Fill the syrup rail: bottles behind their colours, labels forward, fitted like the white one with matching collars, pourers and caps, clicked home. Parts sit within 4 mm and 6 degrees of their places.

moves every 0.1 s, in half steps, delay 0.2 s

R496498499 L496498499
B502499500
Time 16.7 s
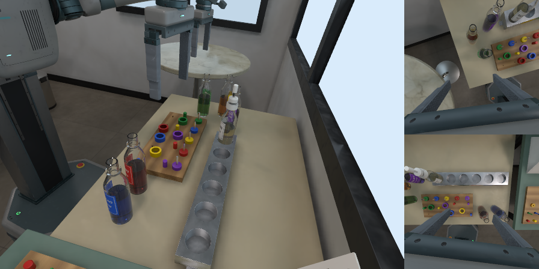C535 R484558380500600500462500407128e405504350 L502573513500600500462500407128e445517575

B509498500
L498498498 B518495500
B527493500
B535490500
B541489500
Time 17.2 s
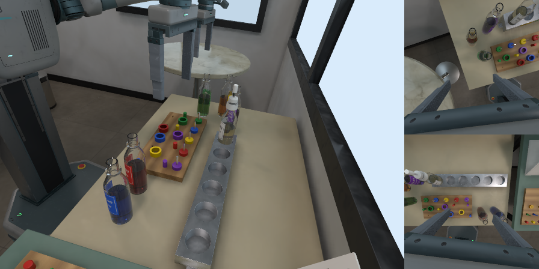C535 R488558378500600500462500407128e408504348 L505573510500600500462500407128e448517573

B546487500
B549487500
B550486500
B550486500
B549486500
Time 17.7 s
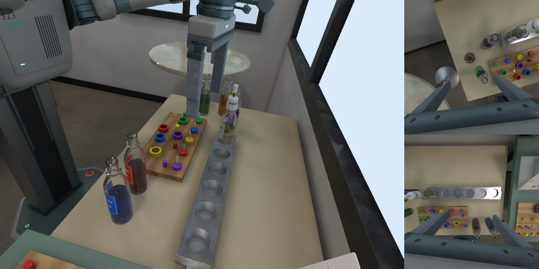C535 R508558362500600500462500407128e427504334 L525574495500600500462500407128e466517559

B546488500
L496496499 B541489500
B534491500
B526493500
B518495500
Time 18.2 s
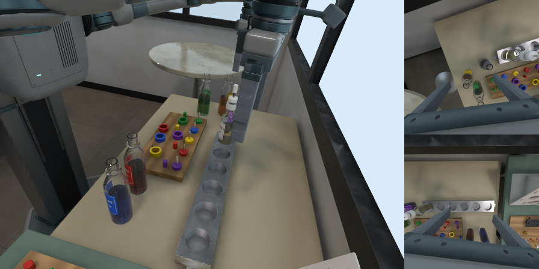C535 R528559347500600500462500407128e447504318 L546574479499600500462500407128e487517543

B510497500
hold
hold
hold
hold
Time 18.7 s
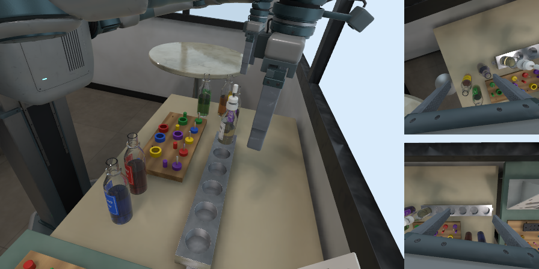C535 R533558343500600500462500407128e454503312 L551573475500600500462500407128e493517538

hold
R479492503500502500500 L483488504500510500500
R455486513500504500500 L462478512500522500480
R415490528500508500500 L425476525500548500500
R381504539500512500475 L396486533500570500460
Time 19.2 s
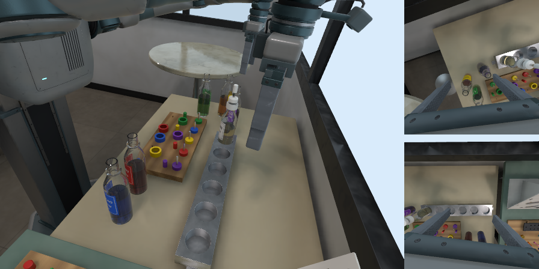C535 R533558343500600500462500408128e454504312 L550573475499600500460500408128e493517538

R355522547500516500500 L379500538500590500462
R343536551500518500465e439496424 L375512540500598500470
R338544552502520500500e440498430 L374522542500602500500
R334548554502522502475e446498441 L376530542500602502500
R334550554502524502500e451498450 L389540538500588502500
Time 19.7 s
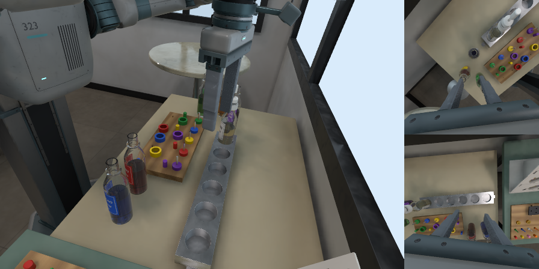C535 R509561351501600499454500411073e444501299 L530572482500600500421500439050e484521549

R334550554502524502500e460500459 L406548530502570502500
R336556552502522502500e466500469 L438546519502546502500
R343560549502520502500e477504476 L464540509
R366564542502516502500e490510486 L486528502
R394564532502512502500e499516492 L494518499
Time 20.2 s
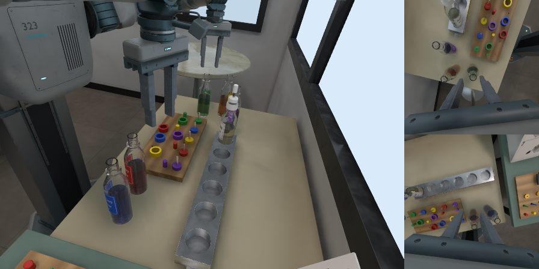C535 R478571361501600499441500419050e434500289 L512580488500600500401500485050e472528560

R430556522
R462544510502504502500
R483530506
R492518501
R496510499
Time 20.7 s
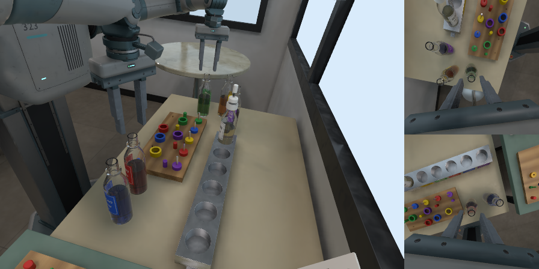C535 R462582366501600500436500423050e434502287 L511584488499600500401499488050e471529561

hold
hold
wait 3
L496498499
R494498499 L494496499
hold
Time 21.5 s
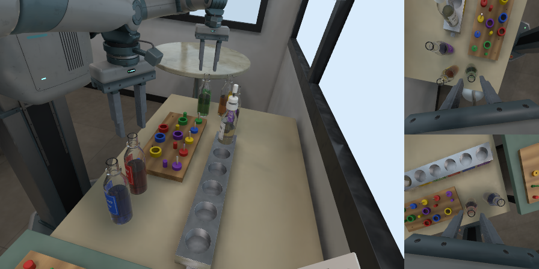C535 R462584367500600500436500423050e434504287 L511584488499600500401499488050e471529561

hold
hold
R496498497
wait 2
L498518498
L500538498
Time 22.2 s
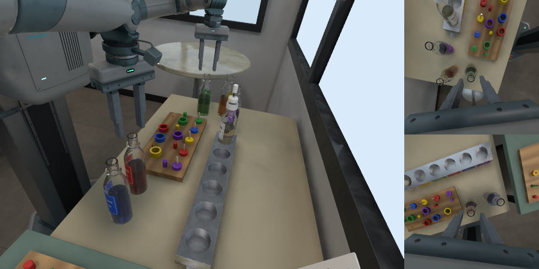C535 R461584366500600500436500423050e434504287 L511584488499600500401499488050e471529561

L500552498
R498498500 L500552498
L498538498
L498522498498500498460
L496508499498500498460
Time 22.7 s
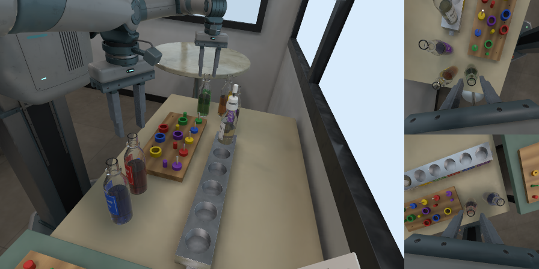C535 R461584366500600500436500423050e434504287 L512591488499600501401499488050e471531561

L496500499500500498461
L496498499500500500500
hold
hold
hold
